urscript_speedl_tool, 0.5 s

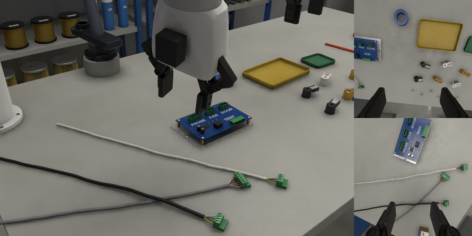R 12 256 486, -5 98 20, 84 15 -53, 61. L 274 214 770, 0 100 0, 72 0 69, 89. Camera 429, 0 53 85, 100 0 0

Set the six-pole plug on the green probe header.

speedl(in_tool([0.031, 0.107, 0.096, -0.40, 0.76, 0.68]), a=5) # right
rq_move(122) # right
speedl(in_tool([0.000, 0.014, 0.000, 0.00, 0.00, 0.00]), a=5) # left
rq_move(0) # left
